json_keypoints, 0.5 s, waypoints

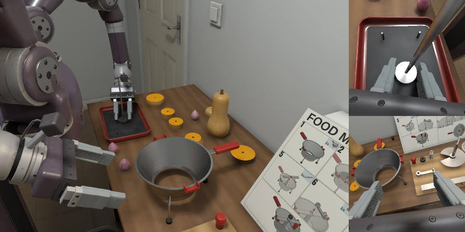R 166 -313 234, 84 -2 -55, -5 -100 -4, 94. L 295 214 27, -22 -67 -71, -95 31 0, 40. Base. Camera 138 -673 574, 33 78 -52, 92 -39 0
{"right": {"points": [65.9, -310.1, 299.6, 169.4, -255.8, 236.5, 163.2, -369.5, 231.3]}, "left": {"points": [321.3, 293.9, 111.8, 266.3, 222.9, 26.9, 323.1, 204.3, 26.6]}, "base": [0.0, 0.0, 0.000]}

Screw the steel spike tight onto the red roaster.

{"right": {"points": [66.4, -310.5, 299.4, 169.9, -256.1, 236.3, 163.6, -369.8, 231.1]}, "left": {"points": [351.1, 277.3, 112.6, 277.9, 229.3, 26.9, 315.1, 197.0, 27.4]}, "base": [0.1, 0.0, 0.000]}
